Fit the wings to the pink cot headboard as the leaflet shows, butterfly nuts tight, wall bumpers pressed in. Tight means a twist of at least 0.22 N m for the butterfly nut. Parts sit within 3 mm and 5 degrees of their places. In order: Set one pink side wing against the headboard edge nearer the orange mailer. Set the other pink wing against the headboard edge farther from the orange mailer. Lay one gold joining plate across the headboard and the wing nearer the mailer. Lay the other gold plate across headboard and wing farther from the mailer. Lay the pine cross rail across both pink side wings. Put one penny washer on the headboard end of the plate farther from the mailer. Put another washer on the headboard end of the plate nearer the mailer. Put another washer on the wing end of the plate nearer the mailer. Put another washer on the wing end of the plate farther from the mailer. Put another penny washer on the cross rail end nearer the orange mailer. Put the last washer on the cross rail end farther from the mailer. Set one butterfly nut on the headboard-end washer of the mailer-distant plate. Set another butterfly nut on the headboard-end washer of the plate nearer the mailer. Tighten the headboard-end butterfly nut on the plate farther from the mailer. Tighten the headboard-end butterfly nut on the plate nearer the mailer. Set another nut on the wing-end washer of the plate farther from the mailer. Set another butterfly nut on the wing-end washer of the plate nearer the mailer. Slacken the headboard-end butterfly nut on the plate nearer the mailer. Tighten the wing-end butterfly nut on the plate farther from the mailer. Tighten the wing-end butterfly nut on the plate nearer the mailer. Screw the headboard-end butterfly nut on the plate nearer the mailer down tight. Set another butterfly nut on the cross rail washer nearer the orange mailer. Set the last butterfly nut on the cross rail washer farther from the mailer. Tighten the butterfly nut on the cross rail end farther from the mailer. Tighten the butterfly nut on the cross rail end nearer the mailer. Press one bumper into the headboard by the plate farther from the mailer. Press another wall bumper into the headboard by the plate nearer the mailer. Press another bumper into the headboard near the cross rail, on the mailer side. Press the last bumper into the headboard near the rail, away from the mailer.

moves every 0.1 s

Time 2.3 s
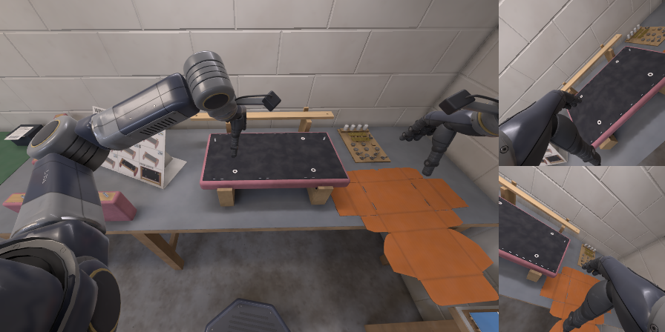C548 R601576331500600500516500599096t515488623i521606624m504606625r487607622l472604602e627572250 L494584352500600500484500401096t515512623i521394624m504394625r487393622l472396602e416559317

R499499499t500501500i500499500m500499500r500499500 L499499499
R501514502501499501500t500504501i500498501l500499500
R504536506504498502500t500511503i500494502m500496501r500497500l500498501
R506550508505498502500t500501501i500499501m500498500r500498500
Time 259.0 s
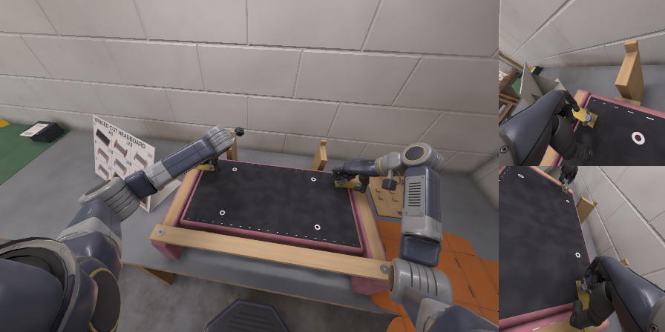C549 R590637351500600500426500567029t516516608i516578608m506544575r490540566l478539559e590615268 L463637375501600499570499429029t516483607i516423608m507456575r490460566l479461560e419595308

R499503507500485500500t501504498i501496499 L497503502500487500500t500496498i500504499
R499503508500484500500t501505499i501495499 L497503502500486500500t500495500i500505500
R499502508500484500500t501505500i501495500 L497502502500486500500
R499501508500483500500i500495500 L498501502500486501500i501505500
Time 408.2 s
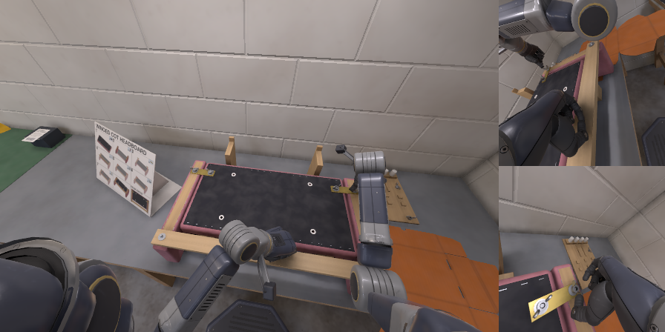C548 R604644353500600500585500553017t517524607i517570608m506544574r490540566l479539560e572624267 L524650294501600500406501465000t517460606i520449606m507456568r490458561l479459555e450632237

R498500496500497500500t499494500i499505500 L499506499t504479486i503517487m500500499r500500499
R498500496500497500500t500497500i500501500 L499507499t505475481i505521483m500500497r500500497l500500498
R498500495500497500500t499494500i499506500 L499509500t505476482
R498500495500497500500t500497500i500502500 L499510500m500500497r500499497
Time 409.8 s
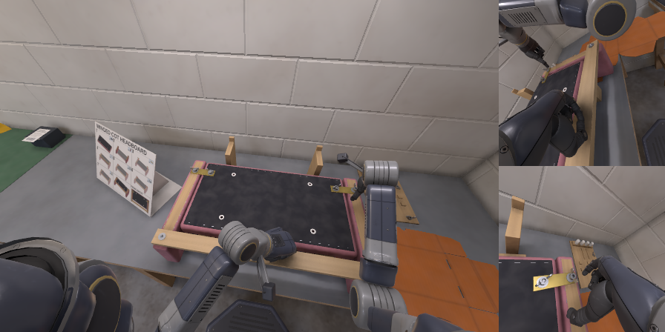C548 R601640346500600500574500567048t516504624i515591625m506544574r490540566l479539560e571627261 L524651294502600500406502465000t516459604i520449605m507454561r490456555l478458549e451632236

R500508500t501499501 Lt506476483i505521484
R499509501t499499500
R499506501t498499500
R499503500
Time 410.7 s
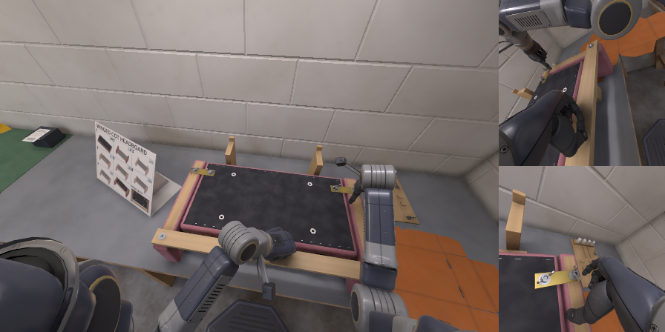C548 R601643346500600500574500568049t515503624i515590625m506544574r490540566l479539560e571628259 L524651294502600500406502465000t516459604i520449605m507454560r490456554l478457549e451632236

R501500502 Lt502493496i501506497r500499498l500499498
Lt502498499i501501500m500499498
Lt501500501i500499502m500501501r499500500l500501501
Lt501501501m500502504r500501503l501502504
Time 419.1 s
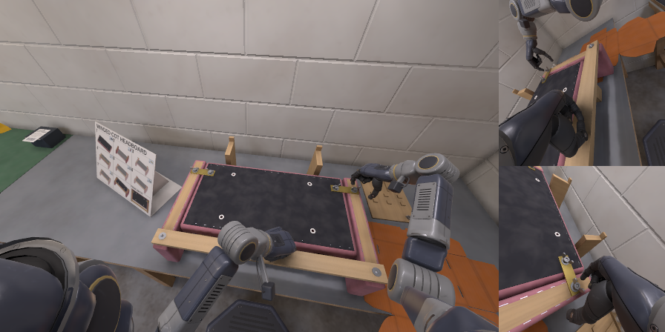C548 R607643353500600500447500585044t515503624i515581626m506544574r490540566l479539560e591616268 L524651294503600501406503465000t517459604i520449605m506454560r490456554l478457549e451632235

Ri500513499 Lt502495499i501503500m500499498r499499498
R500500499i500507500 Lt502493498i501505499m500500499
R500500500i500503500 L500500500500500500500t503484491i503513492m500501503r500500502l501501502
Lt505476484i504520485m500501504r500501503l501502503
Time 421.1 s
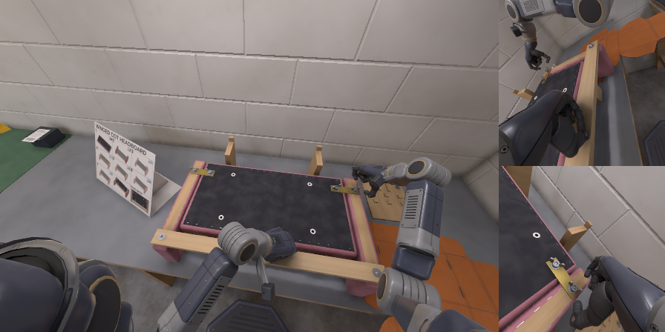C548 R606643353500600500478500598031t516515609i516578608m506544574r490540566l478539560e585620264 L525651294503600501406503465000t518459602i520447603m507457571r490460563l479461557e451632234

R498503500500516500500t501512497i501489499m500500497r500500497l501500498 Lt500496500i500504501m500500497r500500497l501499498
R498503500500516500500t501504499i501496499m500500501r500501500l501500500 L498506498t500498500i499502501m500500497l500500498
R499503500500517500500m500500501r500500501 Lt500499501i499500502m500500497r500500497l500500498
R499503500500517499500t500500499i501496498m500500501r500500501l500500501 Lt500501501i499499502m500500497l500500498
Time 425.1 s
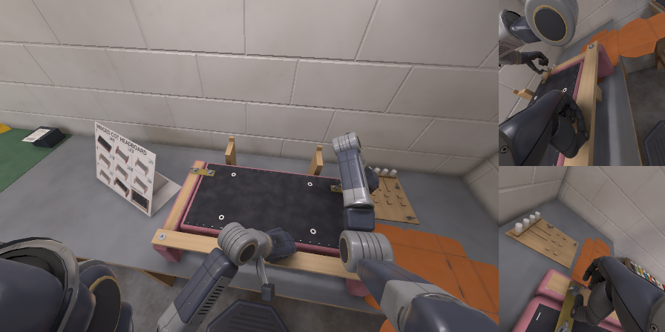C548 R605646354500600500598500480016t518525606i517569608m506543574r490540566l478539559e568613285 L525651293504600501406504465000t518460603i520447604m506456572r490459565l479460558e451631234

R500492500500456500500
R500495500500451500500e512523464
R501497500500450500500
R500498500500450501500
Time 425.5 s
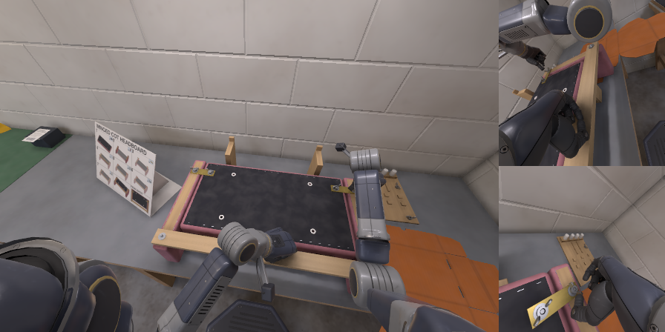C548 R605644354500600499585500552017t517525607i517570608m506543574r490540566l478539559e572622270 L525651294504600501406504465000t518460603i520447604m506456572r490459565l479460558e451631234

R500498500500450501500
R501499500500450500500
R501499501501449500500
R501499501501449500500
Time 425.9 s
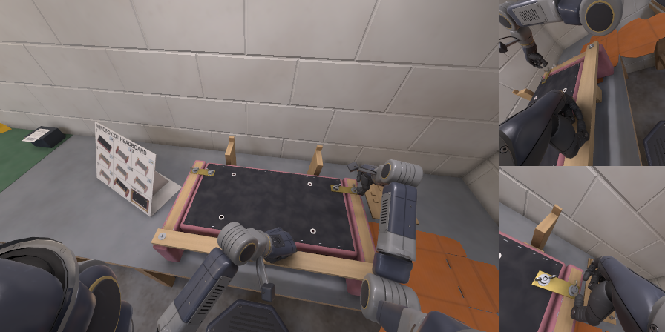C548 R605643355500600500524500597017t517525607i517570608m506543574r490540566l478539559e577625263 L525651294504600501406504465000t518460603i520447604m506456572r490459565l479460558e451631234

R501498500501461500500
R500499500500482500500
hold
hold
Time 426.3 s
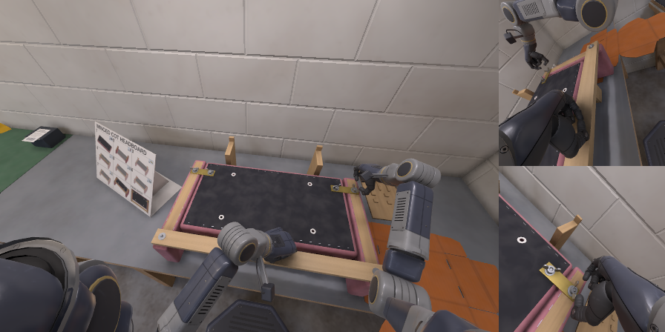C548 R605643355501600500499500600017t517525607i517570608m506543574r490540566l478539559e581623264 L525651294504600501406504465000t518460603i520447604m506456572r490459565l479460558e451631234

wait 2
R500500499
R500500498
R500500498
hold
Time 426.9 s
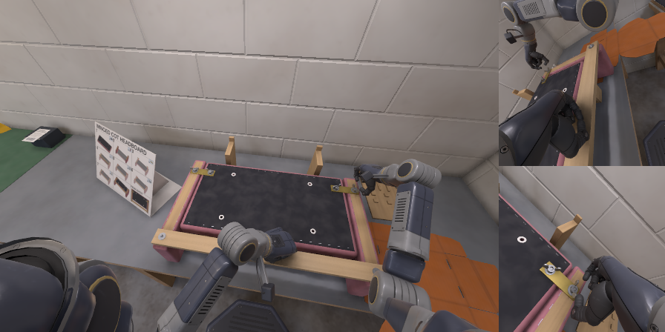C548 R606643354500600500499500600017t517525607i517570608m506543574r490540566l478539559e581623263 L525651294504600501406504465000t518460603i520447604m506456572r490459565l479460558e451631234

hold
R499504500500483501500t500502499i500498499
R499507501500467501500t500504499i500496499m500500498r500500498l501500499
R500504501501462500500t500502500i500499500m500501500r500500499l501500500
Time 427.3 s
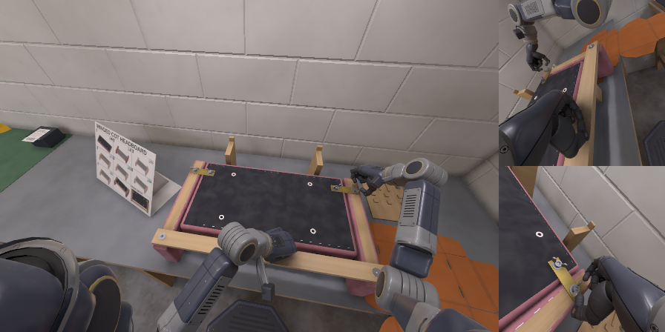C548 R605645355500600500467500595013t517527606i517567607m506543573r490540565l479539559e585620265 L525651294504600501406504465000t518460603i520447604m506456572r490459565l479460558e451631234

R499501501500461500500t500503499i500498499m500500499l500500499
R499500501500461500500t500501501i500498501m500500501r500500501l500500501
R498499501501462500500t500503501i500496501
R498499501501462500500t500503501i500496501
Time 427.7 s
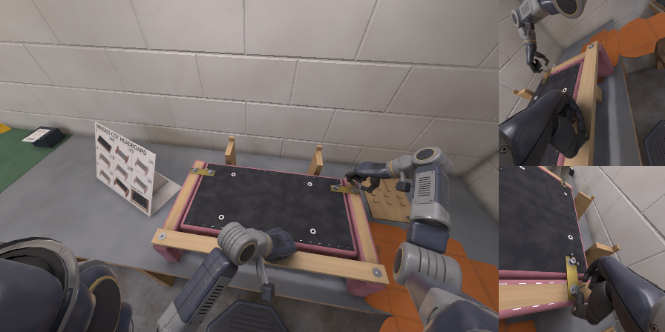C548 R605646355500600500420500560010t517529607i517565608m506543574r490540566l479539560e593609275 L525651294504600501406504465000t518460603i520447604m506456572r490459565l479460558e451631234

R498500501500464500500t500502499i500498499
R498505500500478500500t501505497i501495497m500500497r500500497l500500498
R499510499t500498499i500499499m500500501r499500500l501500500
R499512499t500501499i500496499m500500499r500500499l500500499
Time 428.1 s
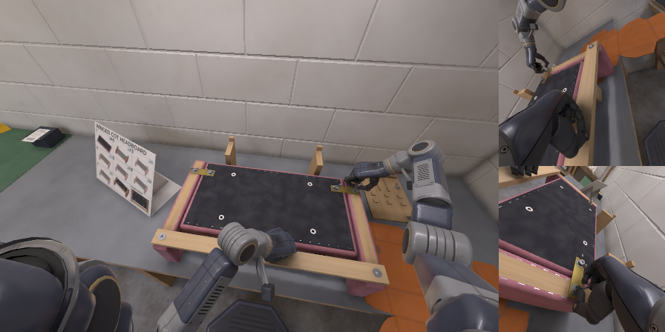C548 R605648355500600500407500536006t518532605i518561606m506543573r490540565l479539559e596599282 L525651293504600501406504465000t518460603i520447604m506456572r490459565l479460558e451631234

R500510499t500499502i500501502m500500502r500500502l500500501
R500505499500500500500t500502500i500498500m500501500r501500500
Rt500499501i500502501m500500501r500500501
R499499500
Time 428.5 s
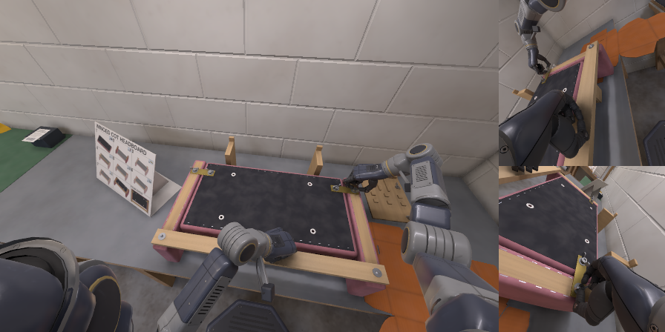C548 R605651355499600500407499536005t518532606i518561607m506543574r490540566l478539559e596599283 L525651293504600501406504465000t518460603i520447604m506456572r490459565l479460558e451631234

hold
hold
hold
R500500500500517500500
R500500499500534500500
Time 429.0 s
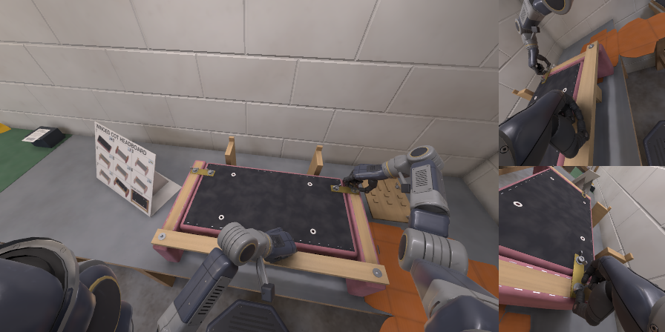C548 R605651355500600500415500553007t517531606i518563608m506543574r490540566l478539560e595602280 L525651293504600501406504465000t518460603i520447604m506456572r490459565l479460558e451631234

R500500498500540500500
R500499499500540500500e485532470
R499499499500540500500
R499499499500540500500t502501500
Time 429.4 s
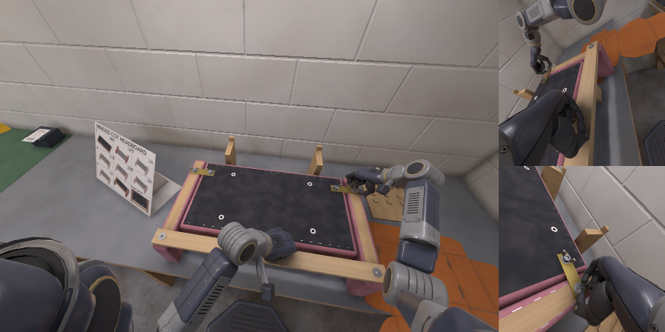C548 R605651355500600500461500592007t515531607i518563608m506543574r490540566l478539560e588618267 L525651294504600501406504465000t518460603i520447604m506456572r490459565l479460558e451631234

R499499499500537500500
R499500500500534500500i499499500
R499500500500534500500t504501500
R499500500500534500500
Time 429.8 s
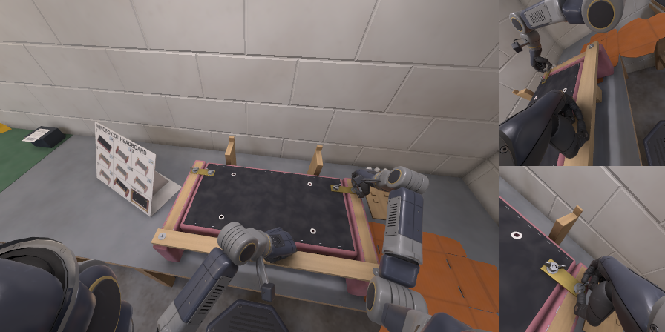C548 R605650355500600500513500599008t514530607i518563608m506543574r490540566l478539560e579624261 L525651294504600501406504465000t518460603i520447604m506456572r490459565l479460558e451632234

R499500500499533500500t505502499
R500500499499533500500
R500500499500534500500t508502499
R500500499500535500500i499499499
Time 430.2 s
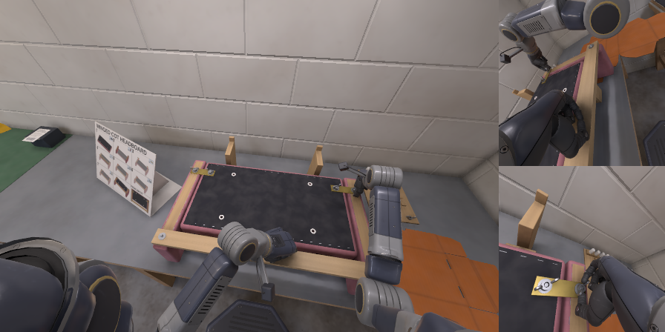C548 R605650355500600500559500581008t512530607i518563608m506543574r490540566l478539560e574626262 L525651294504600501406504465000t518460603i520447604m506456572r490459565l479460558e451632234

R500500499500535500500t510503498
R500500499500532500500
R500499499500520500500t512503498i499498499
R501499499500508500500t513503498
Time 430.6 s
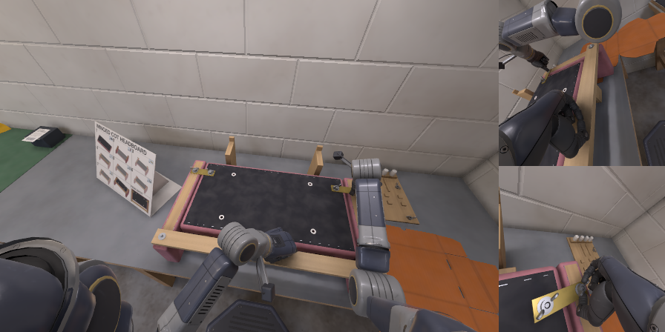C548 R605650355499600500583500555008t511530607i518563608m506543574r490540566l478539560e571625266 L525651293504600501406504465000t518460603i520447604m506456572r490459565l479460558e451631234

Rt515504498
hold
R500499499500503500500
R500499499500511500500t516505497i499497499
R500499499500518500500
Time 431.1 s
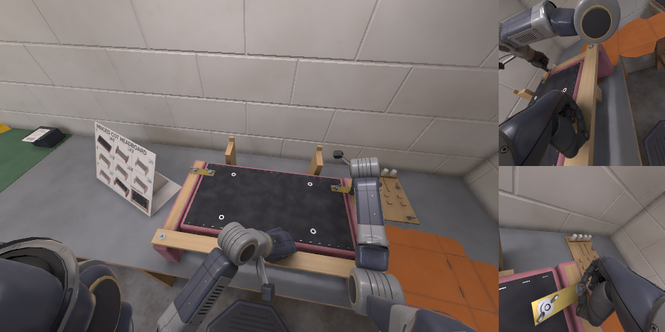C548 R605650355499600500587501550008t511530607i518563608m506543574r490540566l478539560e571624267 L525651293504600501406504465000t518460603i520447604m506456572r490459565l479460558e451631234

R500499499500521500500i498497499
R500499499500521500500t516506496
R500499499500514499500t516506496
Rt516507496
